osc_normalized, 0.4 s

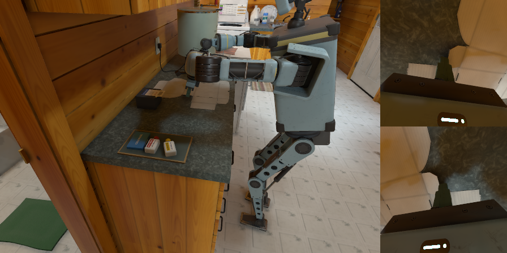R 628 -239 46, 19 24 -95, 22 -96 -20, 0. L 542 117 45, 27 -12 -95, 24 -95 19, 0. Base. Camera 96 1127 564, 32 -76 -56, -92 -40 1

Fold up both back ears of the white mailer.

[-0.034, 0.168, 0.089, 0.257, 0.206, 0.055, 1.00, 0.046, -0.165, 0.093, -0.316, 0.064, -0.039, 1.00, 0.000, 0.000, 0.000]
